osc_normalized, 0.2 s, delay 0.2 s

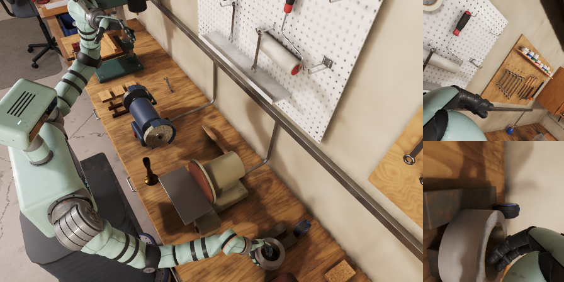R 536 -505 80, 12 -62 -78, 98 19 0, 44, tips 13 11 104, 18 67 105, 3 67 105. L 324 86 788, -34 -92 -17, -94 35 1, 81, tips 13 10 103, 18 -89 104, 3 -89 105. Camera 164 -734 1252, 33 55 -76, 86 -52 0

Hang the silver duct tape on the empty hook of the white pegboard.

[-0.001, -0.012, -0.025, 0.000, 0.000, 0.000, -0.09, 0.000, 0.000, 0.000, 0.000, 0.000, 0.000, 0.000, 0.000, 0.000, 0.000, 0.000, 0.000, 0.000, 0.000, 0.000, -1.00, 0.000, 0.000, 0.000, 0.000, 0.000, 0.000, 0.000, 0.000, 0.000]
